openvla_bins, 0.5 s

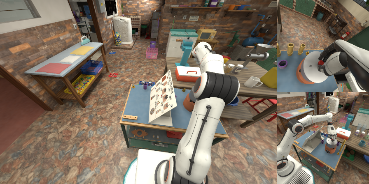R 518 -31 724, 2 70 72, 67 52 -52, 20, tips 21 44 177, 35 84 179, 9 86 178, -14 61 79, -31 59 73. Base. Camera 730, 0 -71 -71

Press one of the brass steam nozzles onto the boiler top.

128 108 108 128 127 127 79 128 122 128 128 139 128 128 136 128 128 125 135 128 126 134 128 128 128
